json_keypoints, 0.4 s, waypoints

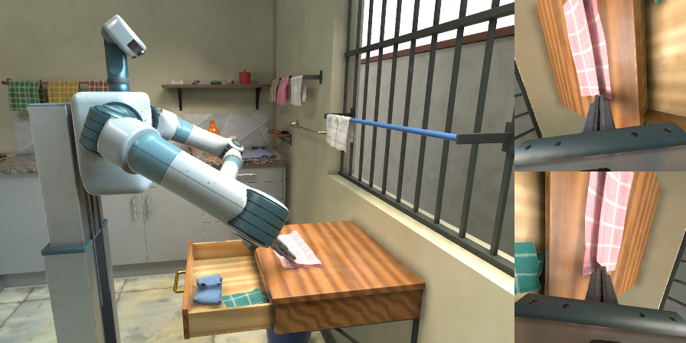R 566 -130 853, 70 0 -71, 71 -1 70, 2. L 544 102 853, 70 0 -71, -71 0 -70, 2. Base. Camera 303 -1086 1372, 15 96 -23, 99 -16 -1
{"right": {"points": [482.0, -130.5, 938.6, 558.2, -130.1, 845.3, 573.7, -130.2, 860.5]}, "left": {"points": [459.7, 101.7, 938.4, 536.3, 101.7, 845.4, 551.7, 101.6, 860.6]}, "base": [0.0, 0.0, 0.000]}

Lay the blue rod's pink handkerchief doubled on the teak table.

{"right": {"points": [472.5, -129.7, 929.1, 549.5, -129.3, 836.5, 563.8, -129.4, 850.6]}, "left": {"points": [449.5, 101.7, 927.8, 527.2, 101.7, 835.7, 541.3, 101.6, 849.8]}}
